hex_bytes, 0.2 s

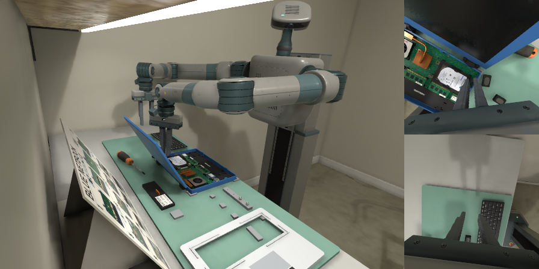R -264 359 1133, 0 100 0, 85 0 53, 38. L -132 416 906, 0 100 0, -95 0 30, 13. Base. Camera 462, 2 34 94, 100 -6 0

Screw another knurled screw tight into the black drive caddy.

800800800800800800B3D8008008008008012C0E6B800800800
